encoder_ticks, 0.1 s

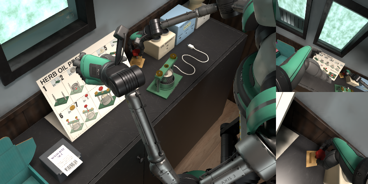R joints 37 61 -62 70 37 -39 64, 508 -503 74, 0 0 -100, 84 -54 0, 37, tips 15 22 124, 23 74 125, 6 75 125, -10 40 62, -21 39 56. L joints 47 29 -16 114 62 -82 70, 495 65 544, 1 -84 -55, -100 -5 6, 96, tips 15 12 123, 21 -106 124, 4 -106 125, -13 -107 122, -28 -104 102. Torso joints 441. Base. Camera 275 698 1150, 12 -65 -75, -98 -19 0
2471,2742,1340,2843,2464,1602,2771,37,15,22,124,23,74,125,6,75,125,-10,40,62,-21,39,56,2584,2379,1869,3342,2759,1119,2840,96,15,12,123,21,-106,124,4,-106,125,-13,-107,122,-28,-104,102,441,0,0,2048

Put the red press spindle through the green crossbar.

2475,2780,1351,2899,2478,1576,2769,23,16,33,122,23,67,124,6,68,124,-10,40,59,-21,39,54,2583,2379,1870,3343,2759,1119,2840,96,15,12,123,21,-106,124,4,-106,125,-13,-107,122,-28,-104,102,441,0,0,2048
